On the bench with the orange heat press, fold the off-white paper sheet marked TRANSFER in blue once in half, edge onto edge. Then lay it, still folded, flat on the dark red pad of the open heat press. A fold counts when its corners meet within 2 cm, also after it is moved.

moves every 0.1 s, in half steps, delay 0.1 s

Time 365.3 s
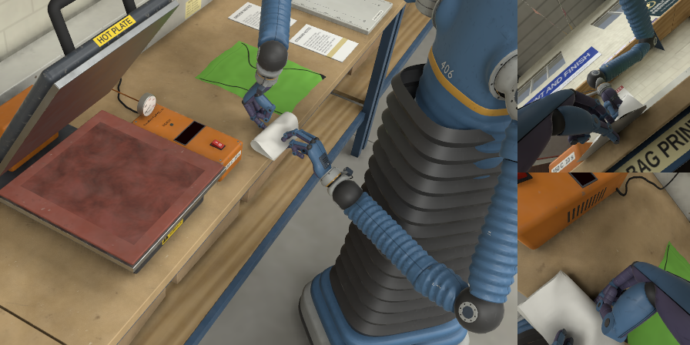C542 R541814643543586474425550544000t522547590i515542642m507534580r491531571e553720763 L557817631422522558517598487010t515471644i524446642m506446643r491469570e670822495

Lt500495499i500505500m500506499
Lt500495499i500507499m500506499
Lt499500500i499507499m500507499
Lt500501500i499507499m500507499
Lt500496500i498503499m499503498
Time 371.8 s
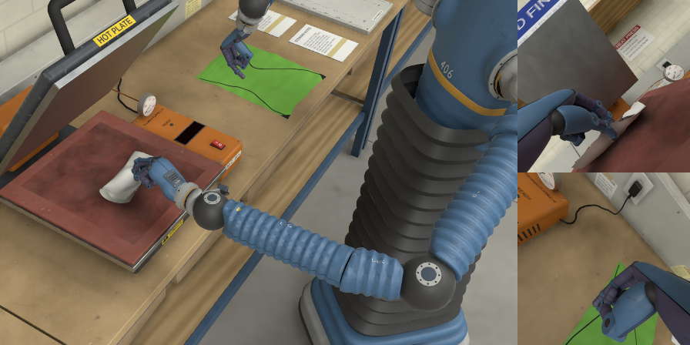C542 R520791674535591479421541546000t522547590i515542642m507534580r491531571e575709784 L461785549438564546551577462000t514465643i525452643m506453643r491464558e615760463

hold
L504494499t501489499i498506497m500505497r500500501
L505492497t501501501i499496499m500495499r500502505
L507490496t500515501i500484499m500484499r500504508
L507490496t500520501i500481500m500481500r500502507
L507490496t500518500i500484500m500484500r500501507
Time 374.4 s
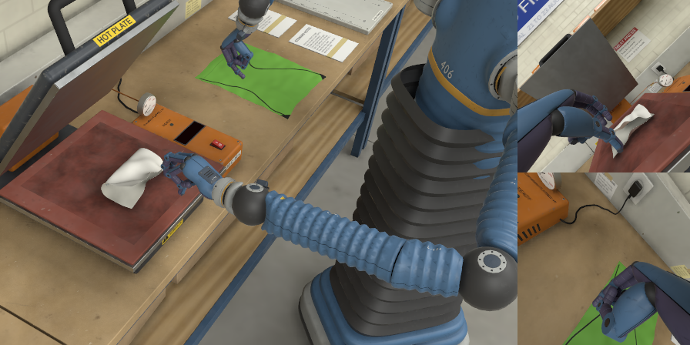C542 R520791674535591479421541546000t522547590i515542642m507534580r491531571e575709784 L485767530446575539560566455038t515485644i523432642m506432642r491468571e634720441

R502498500 L516484488497502495500
hold
L500496500
hold
hold
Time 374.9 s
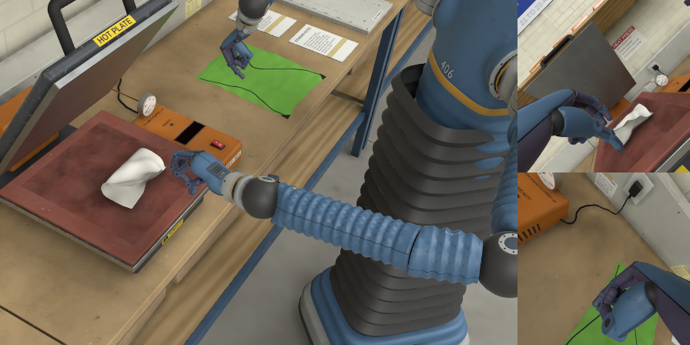C542 R520791674535591479421541546000t522547590i515542642m507534580r491531571e575709784 L488764528449577538562563453038t515485644i523432642m506432642r491468571e635715440

hold
L503494504
hold
hold
hold
R493482467503498505500 L512498487505502505500t500502500i500498500m500498500
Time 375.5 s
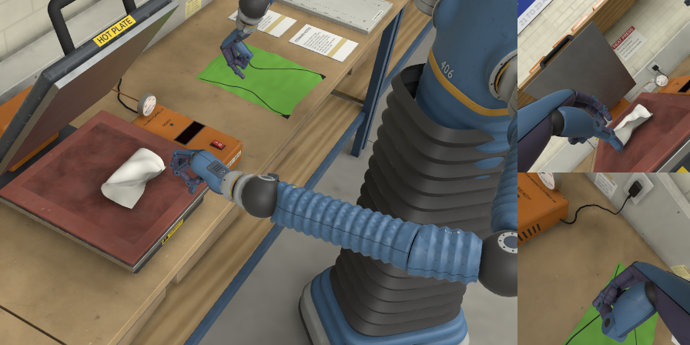C542 R520791674535591479421541546000t522547590i515542642m507534580r491531571e575709784 L488764528449577538562563453038t515485644i523432642m506432642r491468571e635715440

R485466438506494511500 L521500473509504512500t500504499i500496500m500496500
R481458420507492513500 L526504460511506514500t500504500e552608493
R481456418507492515500 L526502460512506516500t500506499i500495500m500494500e545602501
R479456419507492515500 L527502462513506516500t500503500i500499500m500499500e546598505
R479456419507492515500 L527506464514506518500t500504499i500496500m500496500e543594509
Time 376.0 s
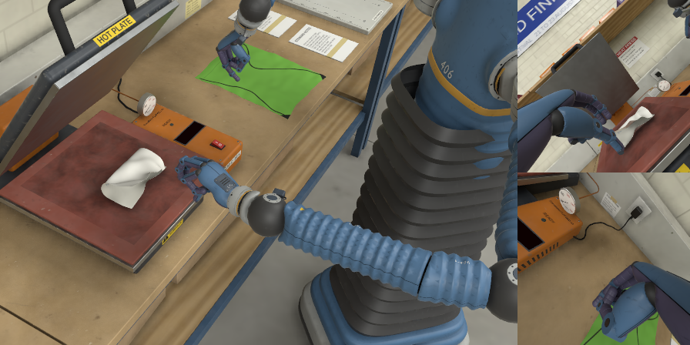C542 R515783658526595486415530544000t522547590i515542642m507534580r491531571e559705770 L493764521444568546553573456048t515490644i523427642m506426642r491468571e647738439

R479458421507492515500e435474424 L526512466516508519500t500502500i500499500m500499500e538592515
R477456417507492515500e436472419 L521520465519508521500t500505499i500495500m500495500e531594522
R473454412505490515500e439472413 L519526463521510522500t500506499i500495500m500495500
R473456408506490517500 L519532463521510524500
R469460408508490517500 L517534466521508522500
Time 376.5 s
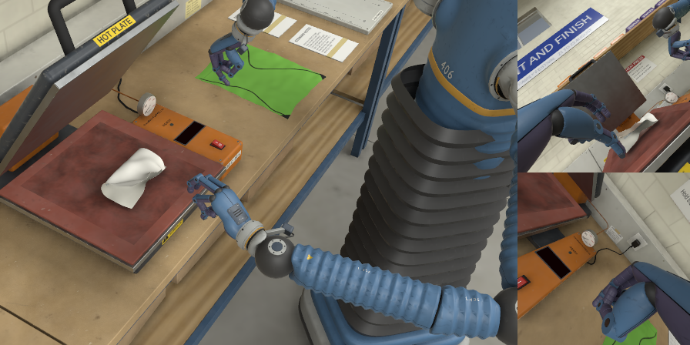C542 R507772636514599494409515538000t522547590i515542642m507534580r491531571e543698749 L498768512437549560536587466059t515495643i523421642m506421642r491468571e656762444

R459470413505488515500 L512520479515506515500
R450482417503488514500
R444492420501488514500
R440496421501486514500 L501496506
R438498421501486514500e470492414
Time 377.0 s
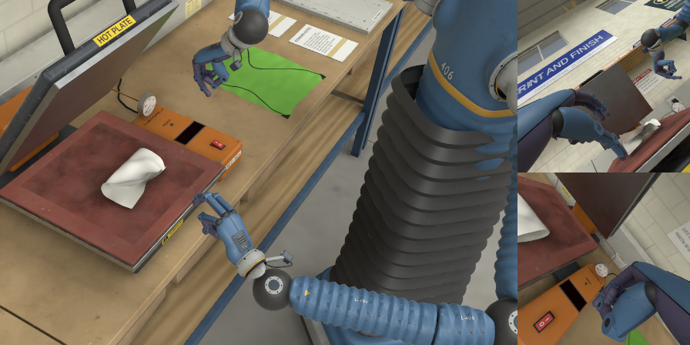C542 R493767612502600499404502528000t522547590i515542642m507534580r491531571e532695726 L500772508436538566527592473061t515496643i523420642m506420642r491468571e658769447

R440498421501486516500e473496418
R440496419501486516500
R438496421501486514500
R438500421503486514500
R439500423501486514500
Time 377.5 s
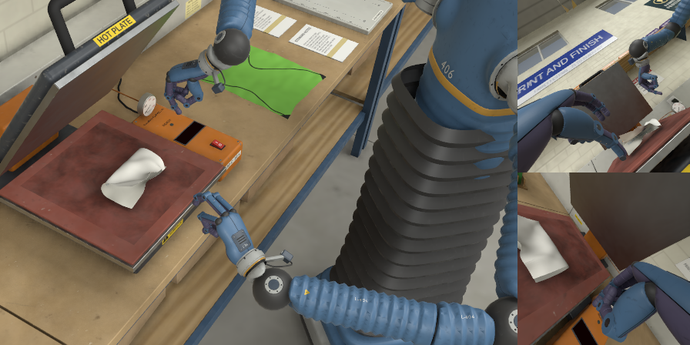C542 R477767592491600501402491517000t522547590i515542642m507534580r491531571e526694709 L500772508436538566527592473061t515496643i523420642m506420642r491468571e658768447

R439498423501486514500
R440500427501486514500
R438502429500488510500
R437506435500490508500
R438508439497490507500
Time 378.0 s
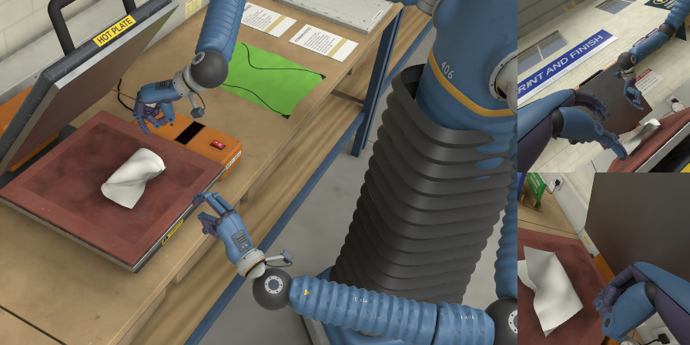C542 R458767569480598502402480504000t522547590i515542642m507534580r491531571e522696685 L500772509436538566527592473061t515496643i523420642m506420642r491468571e658768447

R439510443497490505500
R437510444499490504500
R438510446499492504500
R445518450498492502500
R452526457498492500500
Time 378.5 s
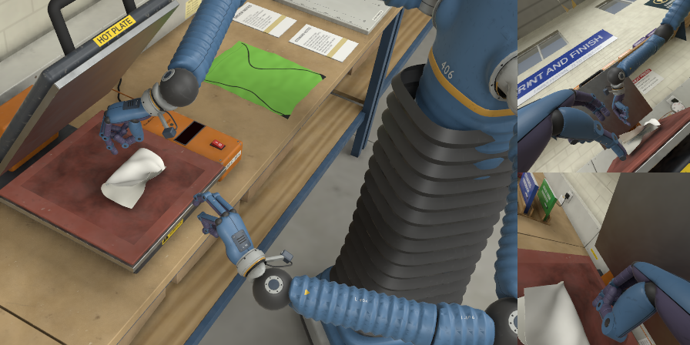C542 R441771553477597500403477496000t522547590i515542642m507534580r491531571e522702668 L500772509436538566527592473061t515496643i523420642m506420642r491468571e658768447

R470536474
R488546490
R496548501500500498500
R500544502499500496500
R501528504
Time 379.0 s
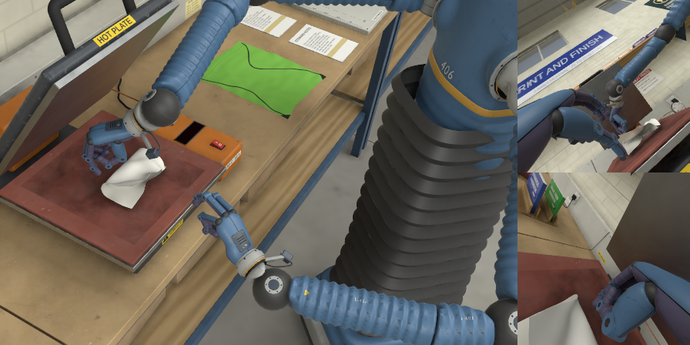C542 R436782547479598499403479493000t522547590i515542642m507534580r491531571e523709660 L500772509436538566527592473061t515496643i523420642m506420642r491468571e658768447

hold
hold
hold
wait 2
R501496506
R502496508
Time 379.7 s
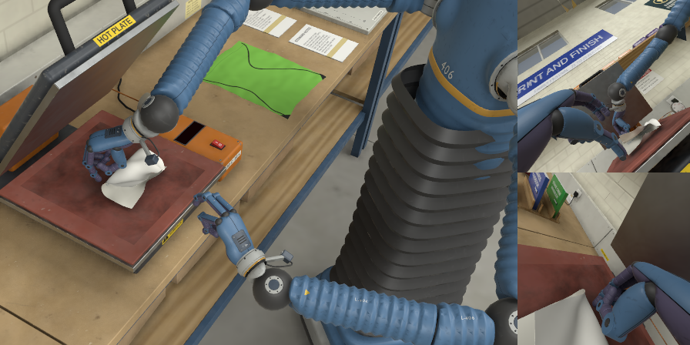C542 R436785547479598499402479493000t522547590i515542642m507534580r491531571e523710661 L500772509436538566527592473061t515496643i523420642m506420642r491468571e658768447

hold
hold
R500496502
hold
R502482502500498502500
R504454501499494504500
